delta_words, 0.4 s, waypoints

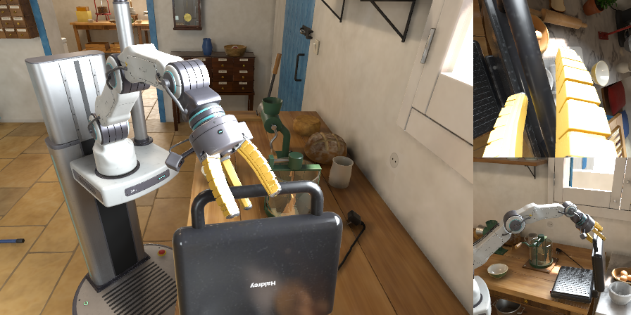R 30 312 395, 47 67 -57, 12 -69 -72, 64. Camera 672, 1 49 87, 100 -2 0

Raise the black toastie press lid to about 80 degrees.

R left 29 up 43 away 35 tipaway 0 open 36
